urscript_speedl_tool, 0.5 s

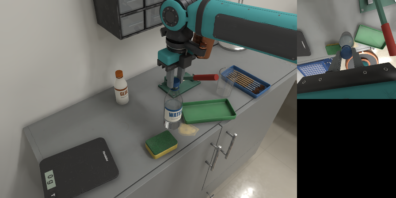R 77 446 558, 0 100 0, 80 0 59, 30. Camera 654, -1 68 73, 100 2 0

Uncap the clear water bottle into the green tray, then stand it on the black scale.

speedl(in_tool([-0.003, 0.000, -0.064, 0.00, 0.00, 0.00]), a=5)
rq_move(255)
